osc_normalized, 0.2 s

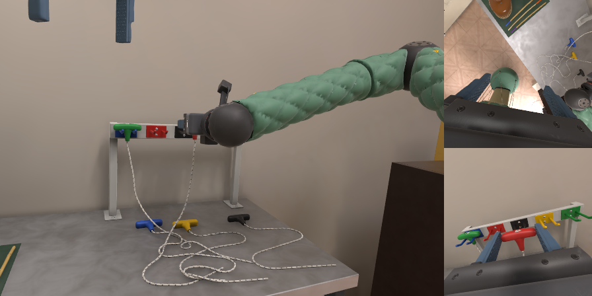R 713 -517 1098, 76 -64 -10, -64 -77 0, 69. L 632 -115 1249, 0 0 -100, 0 -100 0, 110. Camera 305 162 1172, 43 -89 -16, -89 -44 7

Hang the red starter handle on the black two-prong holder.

[0.018, -0.009, 0.000, 0.000, 0.000, 0.000, -0.07, 0.000, 0.000, 0.000, 0.000, 0.000, 0.000, -1.00]
